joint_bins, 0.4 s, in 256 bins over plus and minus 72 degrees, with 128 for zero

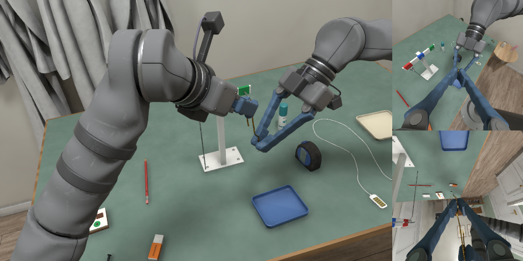R joints 89 34 -91 95 -73 64 109, 515 33 229, -15 72 -68, -98 -21 0, 0. L joints 57 37 -31 123 -134 105 -27, 504 69 341, 35 -66 -67, -89 -47 0, 0. Camera 72 251 687, 75 -15 -64, -27 -96 -10

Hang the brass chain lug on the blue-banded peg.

128 128 128 128 128 128 128 0 106 140 140 132 135 119 118 0
